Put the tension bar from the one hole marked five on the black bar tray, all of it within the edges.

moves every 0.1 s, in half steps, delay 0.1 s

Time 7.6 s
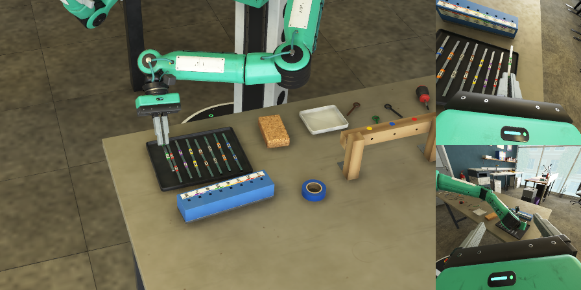C541 R429736672578518440444476420110e397796766 L466807605517566427405490469005e551764638

L497530505498504483500
L501520503
L502508501
L502500501
hold
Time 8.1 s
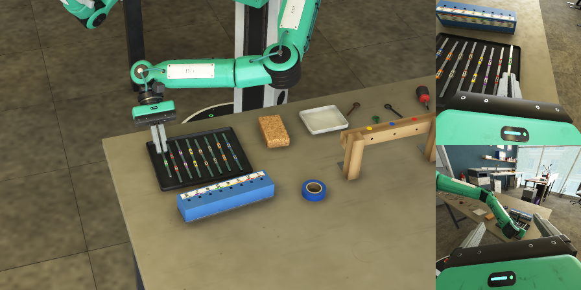C541 R429736672578518440444476420110e397796766 L466814605522563425404500472005e545765640

hold
L502498501
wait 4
L503498499
hold
hold
hold
L502500501
L500504500
L500508500
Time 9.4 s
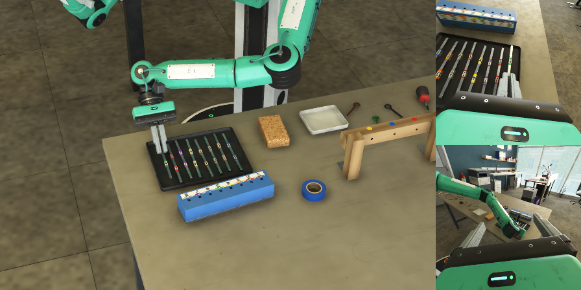C541 R429736672578518440444476420110e397796766 L466814605522563425404500472005e545765640

L500510500
L503510499
L503508499
L502508501
L501508503
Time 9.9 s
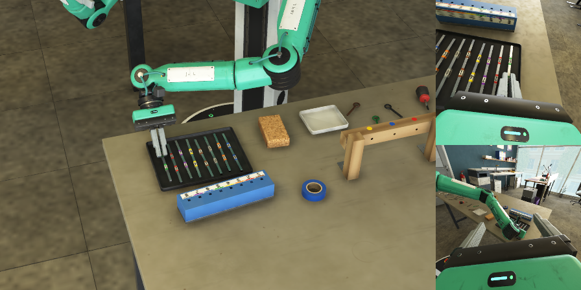C541 R429736672578518440444476420110e397796766 L466817604522563425404500472005e545767640

L501506503
L502504501
L502502501
L502504501
L502504501
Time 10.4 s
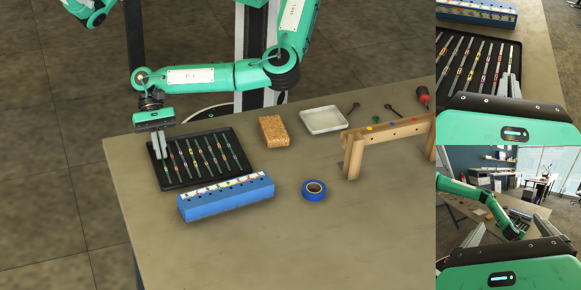C541 R429736672578518440444476420110e397796766 L466818604522563425404500471005e545768641

L502498501
hold
hold
hold
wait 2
L502498501500500500510
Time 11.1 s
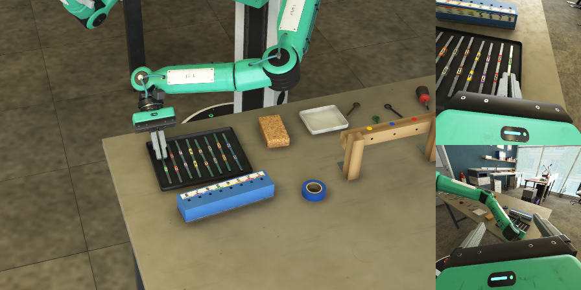C541 R429736672578518440444476420110e397796766 L466818604522563425404500472005e545768641

L502498501500500500509
hold
hold
L503494504
L502482505502502501500
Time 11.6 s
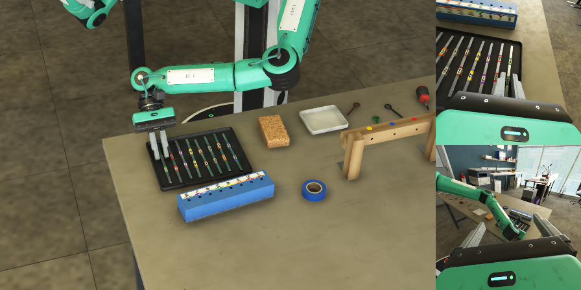C541 R429736672578518440444476420110e397796766 L466818604522563425404500472014e545768641

L500468509504506500500
L497446514510512503500
L496428520516518504530
L494416524520524504500e527456478
L494416524521524502540
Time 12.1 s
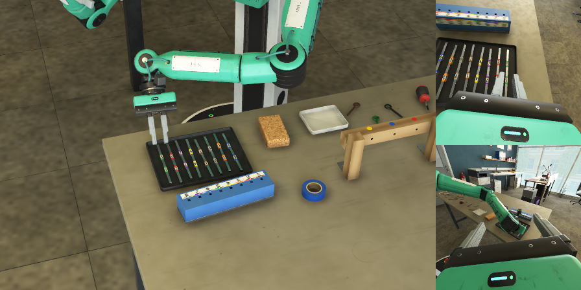C541 R429736672578518440444476420110e397796766 L464804609511571430401500484041e550761637

L494426520517520502525
L496448516513514500500
L498472508507508499500
L501490503
hold
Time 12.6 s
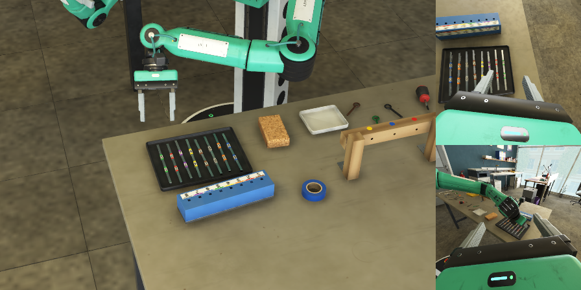C541 R429736672578518440444476420110e397796766 L463792612503578437400500496066e553756635

hold
hold
hold
hold
hold
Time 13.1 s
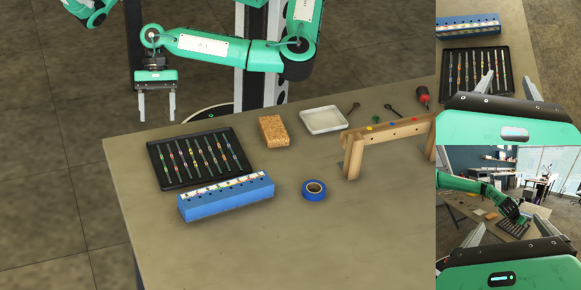C541 R429736672578518440444476420110e397796766 L463792612503577437400500496066e553756635

hold
hold
hold
hold
hold
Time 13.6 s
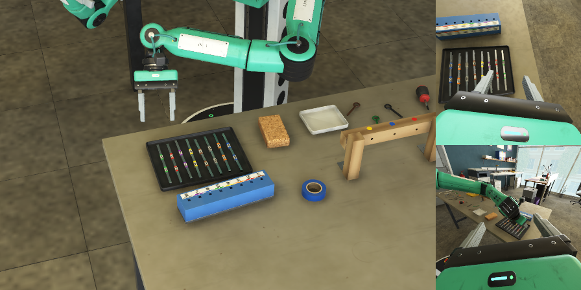C541 R429736672578518440444476420110e397796766 L463792612503577437400500496066e553756635

done
